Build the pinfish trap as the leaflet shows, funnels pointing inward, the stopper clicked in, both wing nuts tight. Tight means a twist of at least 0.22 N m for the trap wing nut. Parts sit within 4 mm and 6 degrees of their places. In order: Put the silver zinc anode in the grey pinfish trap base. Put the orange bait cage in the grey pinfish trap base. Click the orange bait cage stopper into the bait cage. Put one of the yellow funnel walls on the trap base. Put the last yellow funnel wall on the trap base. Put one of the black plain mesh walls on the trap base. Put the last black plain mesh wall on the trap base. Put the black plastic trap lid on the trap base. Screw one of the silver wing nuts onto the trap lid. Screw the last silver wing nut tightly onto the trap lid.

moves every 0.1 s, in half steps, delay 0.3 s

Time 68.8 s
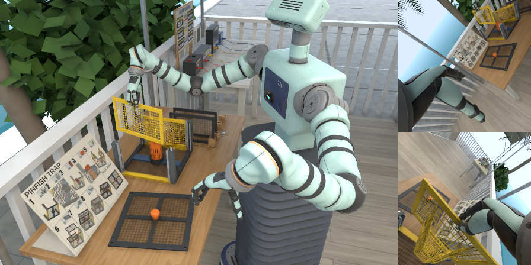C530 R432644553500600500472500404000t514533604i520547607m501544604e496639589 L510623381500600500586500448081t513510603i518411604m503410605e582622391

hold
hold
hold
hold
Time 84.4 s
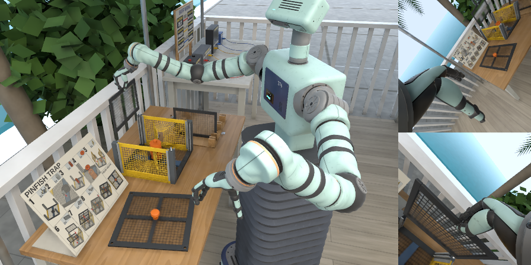C530 R409645596499600500403499526000t513531604i520544606m504544605e497632607 L510623381500600500586500448081t513510603i518411604m503410605e582622391

hold
hold
R500510500506500501500
R498522497510500503500
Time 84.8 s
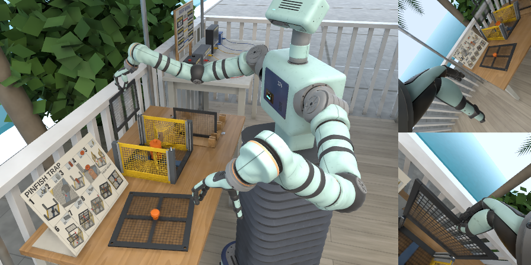C530 R409645596499600500403499526000t513531604i520544606m504544605e498632607 L510623381500600500586500448081t513510603i518411604m503410605e582622391

R499526498507500503500
R502522499504498502500
R503518500
R503516500500500500500
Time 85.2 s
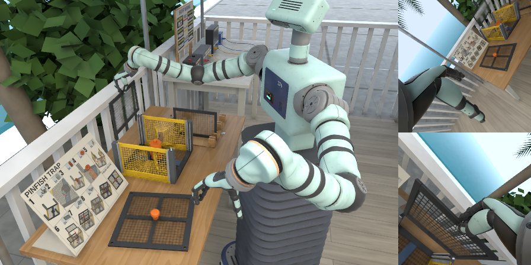C530 R408649595498600505403497526000t513531604i520544606m504544605e498633607 L510623381500600500586500448081t513510603i518411604m503410605e582622391

R503514500
R502512499
R501508494
R500502493
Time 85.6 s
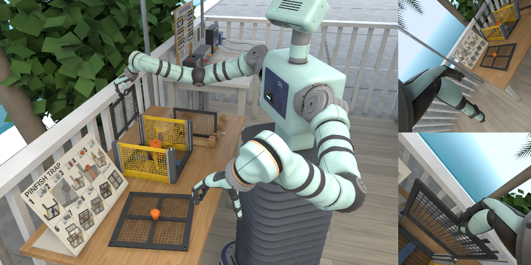C530 R408654595498600505403497525000t513531604i520544606m504544605e499635607 L510623381500600500586500448081t513510603i518411604m503410605e582622391

R501502494
R502506499498500501500
R505508507494500502500
R505508511494500502500
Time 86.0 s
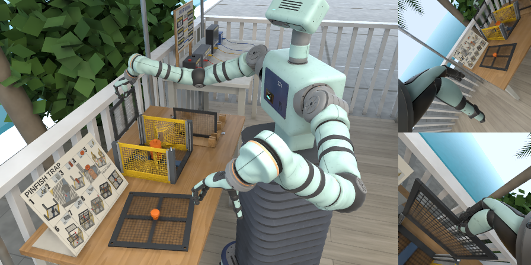C530 R408656594498600505403497525000t513531604i520544606m504544605e499636606 L510623381500600500586500448081t513510603i518411604m503410605e582622391

R504506509496500501500
R503502508
R502500503498500501500
hold
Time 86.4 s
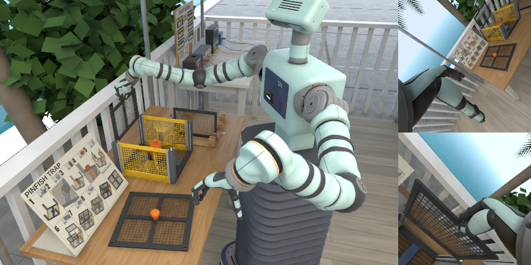C530 R408658595497600502403497525000t513531604i520544606m504544605e500638608 L510623381500600500586500448081t513510603i518411604m503410605e582622391

R503496500
hold
hold
hold
hold
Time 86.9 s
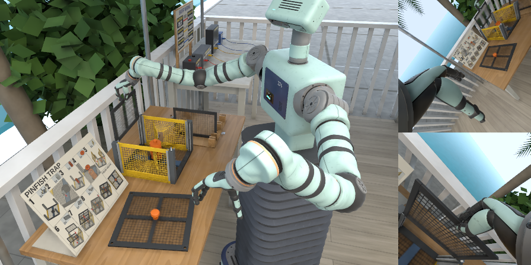C530 R408658595497600501403497525000t513531604i520544606m504544605e501638608 L510623381500600500586500448081t513510603i518411604m503410605e582622391

R504496502
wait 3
R502518503498500501500
R502542506
R503564508498500501500
R503578505497500502500
R502588503
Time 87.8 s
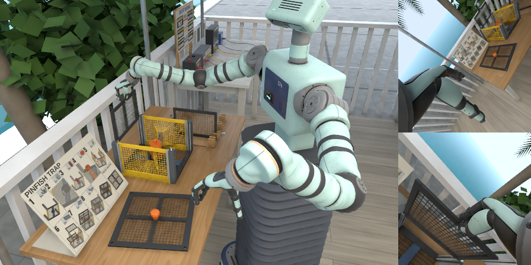C530 R408662595496600501403496525000t513532604i520544606m504544605e502640609 L510623381500600500586500448081t513510603i518411604m503410605e582622391

R504592502
R504588502
R503578500
R503556500
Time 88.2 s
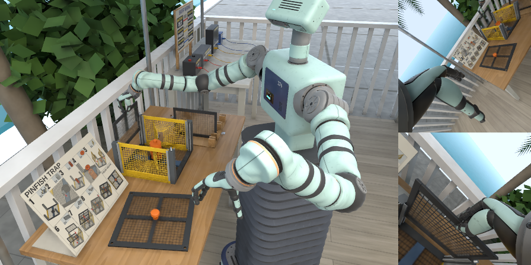C530 R408680596496600499403496526000t513532604i520544606m504544605e505646608 L510623381500600500586500448081t513510603i518411604m503410605e582622391

R503534500
R503516500
R501506502
R502500503
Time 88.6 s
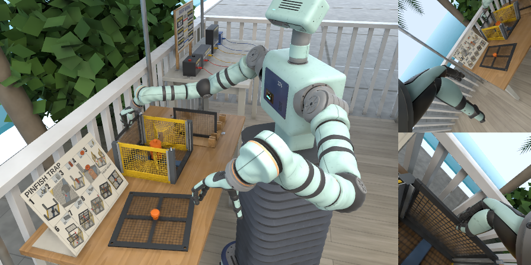C530 R409696596496600499403496526000t513532604i520544606m504544605e506649605 L510623381500600500586500448081t513510603i518411604m503410605e582622391

hold
hold
hold
hold
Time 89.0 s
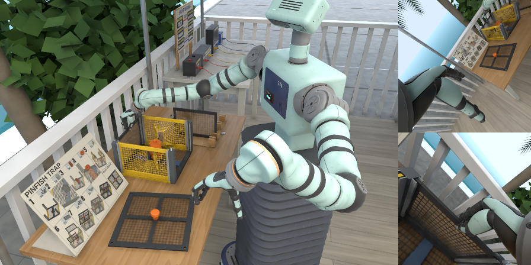C530 R409697596496600499403496526000t513532604i520544606m504544605e506649604 L510623381500600500586500448081t513510603i518411604m503410605e582622391

Rt503515494i498491496m500494497
Rt499500500i500499500m500499500
R503496500t500499500i500501500m500501500
R503494500t500499500i499501500m500502500
Rt500499499i500505500m500502499
R502490503t500498500i500505500m500503500
R502472503t500493499i501513498m500509500
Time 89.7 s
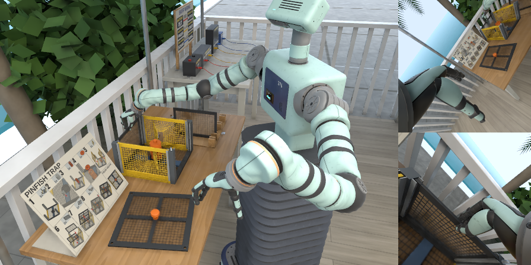C530 R409697596496600499403496526004t513529605i520545606m504546605e506649605 L510623381500600500586500448081t513510603i518411604m503410605e582622391

R502454506500498500500t500488500i500516499m500514501
R499440523500490500500t500490500i500514498m501512500
R494436543500482500500
R493450563499474498500t500498500m501503500
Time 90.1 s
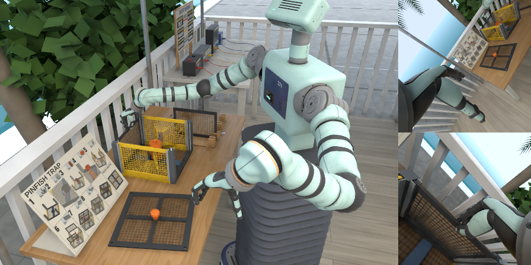C530 R408693596495600499403496525015t513524604i519551606m504552605e506649606 L510623381500600500586500448081t513510603i518411604m503410605e582622391

R497468580500468497500
R511482582500464500500i501500500
R531488579500464500500
R549492573500464500500
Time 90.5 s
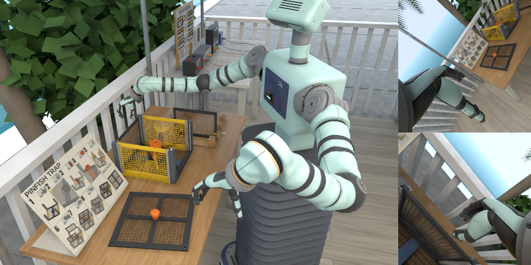C530 R407682609497600499400497506033t513516604i519562605m505562605e505642613 L510623381500600500586500448081t513510603i518411604m503410605e582622391

R561494567500464500500
R570496558500464497500
R576496549500464497500
R582496540499462498500
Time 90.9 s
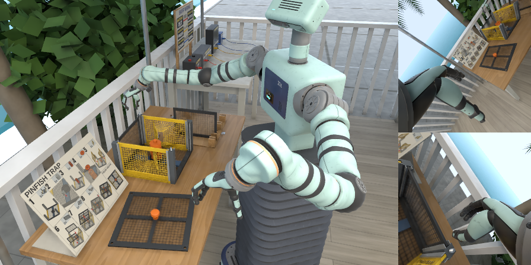C530 R416680625497600498402496479033t513516604i520562605m505562605e512641624 L510623382500600500586500448081t513510603i518411604m503410605e582622391

R586498532500462497500
R588498529500464497500
R590498527500464497500
R592498526500464497500
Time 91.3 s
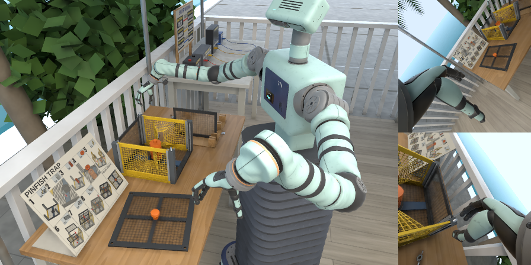C530 R434680634498600499412498452033t513516604i520562605m505562605e525642635 L510623382500600500586500448081t513510603i518411604m503410605e582622391

R593498521500462497500
R592500516500462497500
R594500515500464497500
R594500512500464497500
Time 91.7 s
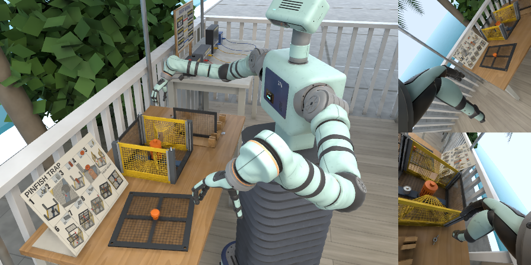C530 R453679640498600499428498430033t513516604i520562605m505562605e539643643 L510623382500600500586500448081t513510603i518411604m503410605e581622391

R593500511499462496500
R593498511499464496500
R591500512500466497500
R577512509500470497500
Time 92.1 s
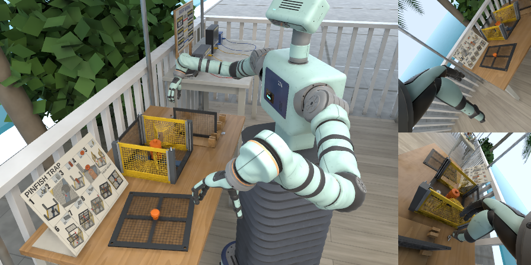C530 R470679642498600500447499415033t513516604i520562605m505562605e552641648 L510623382500600500586500448081t513510603i518411604m503410605e581622391

R559524508500476497500
R537530504500486497500
R516528501
R506520501499498498500
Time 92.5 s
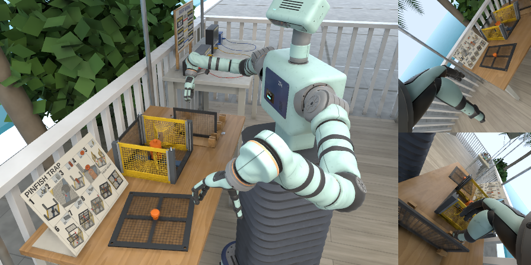C530 R488681644499600500469500405033t513516604i520562605m505562605e563640650 L510623382500600500586500448081t513510603i518411604m503410605e581622391

R503510500
hold
hold
hold
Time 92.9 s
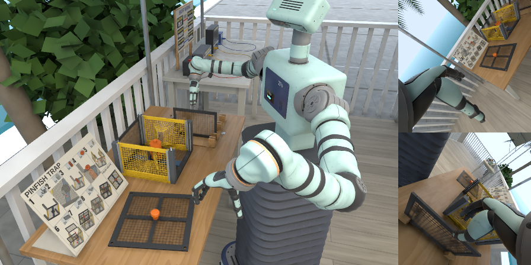C530 R491687645500600500474500403033t513516604i520562605m505562605e564643649 L510623382500600500586500448081t513510603i518411604m503410605e581622391

R502514499t500505500i500495500m500495500
R503530498502500499500
R502536499t500505500i500495500m500495500
R502538499t500504500i500495500m500495500e495528482
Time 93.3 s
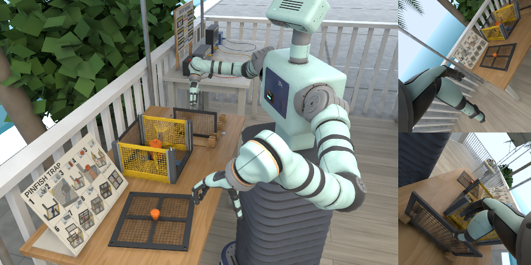C530 R491689645500600500474500403031t513517604i520561605m505561605e563643648 L510623382500600500586500448081t513510603i518411604m503410605e581622391

R502530499t500504500i500495500m500495500
R502516499t500504500i500495500m500495500
R503508500t500504500i500495500m500495500
R503504500t500504500i500495500m500495500
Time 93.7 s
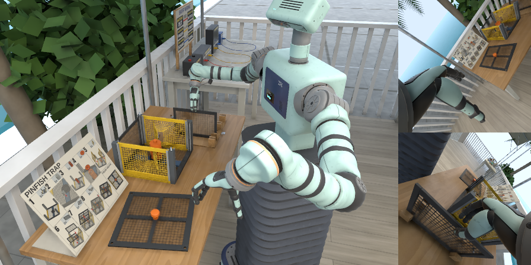C530 R491697644501600500474500403019t513523604i520554605m505554605e562648645 L510623382500600500586500448081t513510603i518411604m503410605e581622391

Rt500504500i500495500m500495500
Rt500504500i500495500m500495500
Rt500505500i499495500m500495500
Rt500505500i499495500m500495500
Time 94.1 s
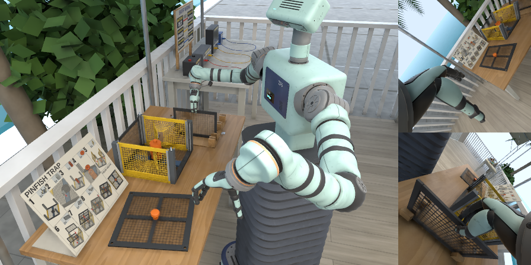C530 R491698644500600500474501403008t513528604i521548605m505548605e562649645 L510623382500600500586500448081t513510603i518411604m503410605e581622391

Rt501510496i499495498m499495497
Rt502521491i498491495m499491494
R501498502t504529485i497488493m499487491
Rt503527486m499488492
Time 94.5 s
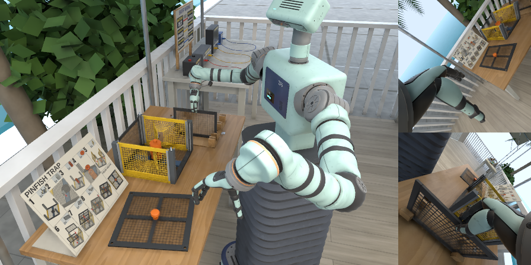C530 R491698644500600501474501403002t513530605i520544606m505544606e562649645 L510623382500600500586500448081t513510603i518411604m503410605e581622391

Rt503528486i496487494m499486492
hold
Rm499487493
hold
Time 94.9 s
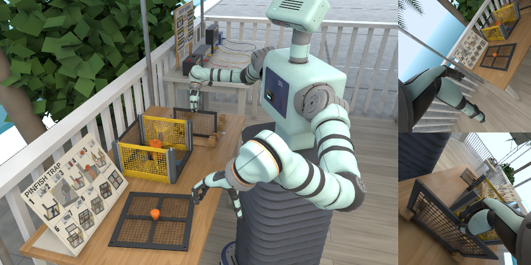C530 R491699645500600500474501403000t513531604i523544605m505544605e562649645 L510623382500600500586500448081t513510603i518411604m503410605e581622391

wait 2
Rt504528485i493489495
hold
Rt503528486
hold
Rm498486492
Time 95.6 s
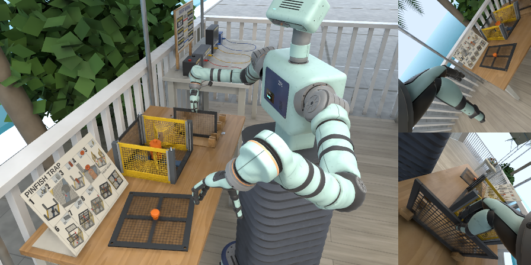C530 R491699645500600500474501403000t513532604i520545605m506544605e562649645 L510623382500600500586500448081t513510603i518411604m503410605e581622391

Rt503527486
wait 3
R502474499
R502446499
R503420500
R503400500
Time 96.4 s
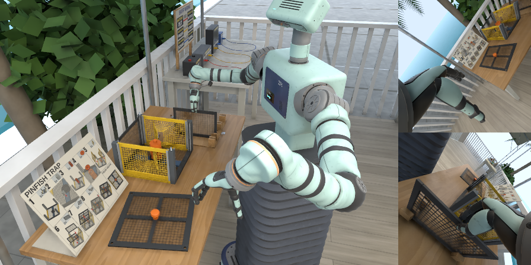C530 R491698645500600500474500403000t513532604i520545605m506544605e562648645 L510623382500600500586500448081t513510603i518411604m503410605e581622391

R503390500
R500386500
R499386498e496436522
R495388496497504500500
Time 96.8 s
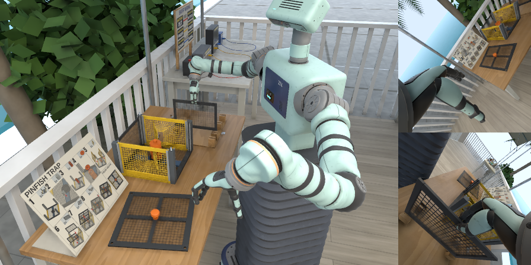C530 R491680645500600501474501403000t513532604i520545605m506544605e565636652 L510623382500600500586500448081t513510603i518411604m503410605e581622391

R479398490497512500500
R460412484500520500500
R442440477500528500500
R432468472500536500500
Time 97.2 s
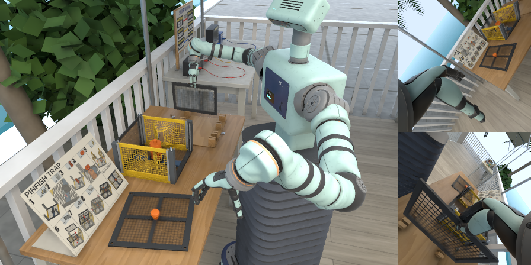C530 R490656644500600500471500404000t513532604i520545605m506544605e563622656 L510623382500600500586500448081t513510603i518411604m503410605e581622391

R426482471498538501500
R428486470500538503500
R432488465500538503500
R435490460500538503500
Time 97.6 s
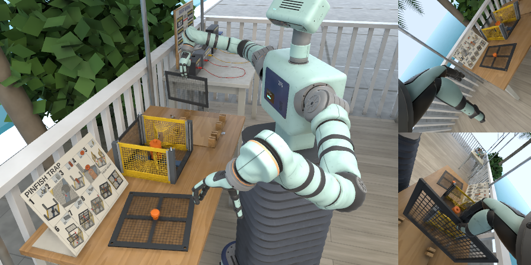C530 R476645639501600501450501413000t513532604i520545605m506544605e554616655 L510623382500600500586500448081t513510603i518411604m503410605e581622391

R443492450500538503500
R450494440501540504500
R463496433501540504500
R478498430500538503500
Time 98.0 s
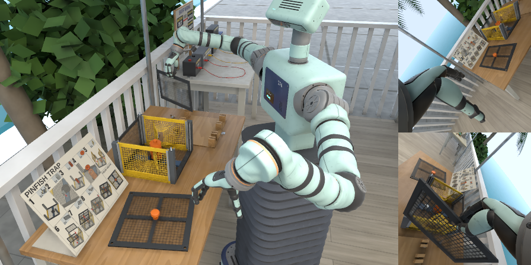C530 R461643631502600500428501431000t513532604i520545605m506544605e546610654 L510623382500600500586500448081t513510603i518411604m503410605e581622391

R496498425500538503500
R511496422500538503500
R523496421498538501500e486464490
R532498424498538501500e483490493
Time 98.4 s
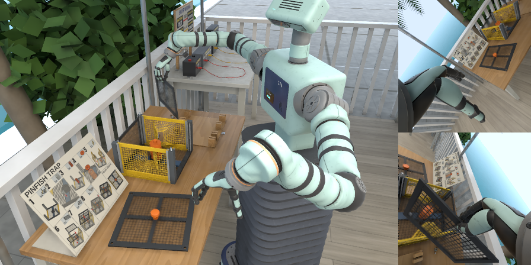C530 R454643616501600501411501455000t513532604i520545605m506544605e542601652 L510623382500600500586500448081t513510603i518411604m503410605e581622391

R538498429498536501500
R543498433498536501500
R549498437499538498500
R552496439499538498500
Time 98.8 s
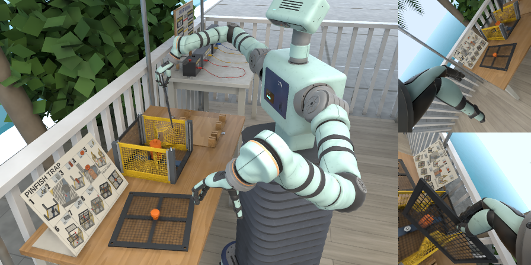C530 R460643597500600501401500486000t513532604i520545605m506544605e538597650 L510623381500600500586500448081t513510603i518411604m503410605e581622391

R552496442500536500500
R547498448500532500500
R534502462499524498500
R521506478499514498500
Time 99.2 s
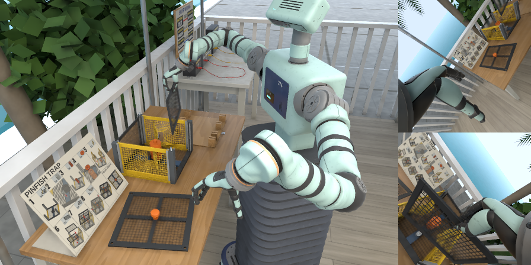C530 R469643585500600501401500511000t513532604i520545605m506544605e528602647 L510623382500600500586500448081t513510603i518411604m503410605e581622391

R511508492500506500500
R506506498500502500500
R504502502
hold
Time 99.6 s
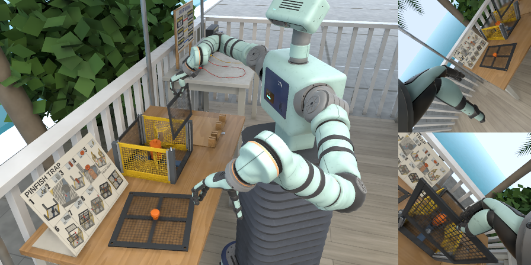C530 R475645577500600501403500526000t513532604i520545605m506544605e521605643 L510623381500600500586500448081t513510603i518411604m503410605e581622391

hold
hold
hold
R503502500502498503500
